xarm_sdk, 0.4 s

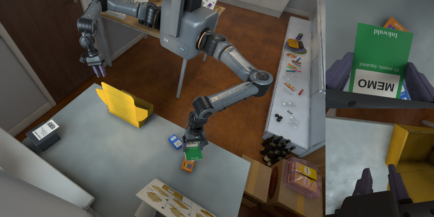R 517 -234 961, 5 37 -93, -53 80 29, 30. L 476 479 869, 18 21 -96, 75 -66 0, 87. Base. Camera 907 581 1705, -49 -37 -79, -67 74 6
right.set_servo_cartesian([517.0, -234.1, 960.9, 162.9, 13.8, -150.7])
right.set_gripper_position(274)
left.set_servo_cartesian([476.5, 478.6, 869.2, 179.9, -16.2, 48.8])
left.set_gripper_position(788)
base.move(0.0, 0.0, 0.0)

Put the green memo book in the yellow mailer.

right.set_servo_cartesian([517.1, -233.9, 960.9, 162.9, 13.8, -150.7])
left.set_servo_cartesian([448.1, 381.2, 881.7, 179.8, -15.9, 40.4])
left.set_gripper_position(675)
base.move(0.1, 0.1, 0.0)
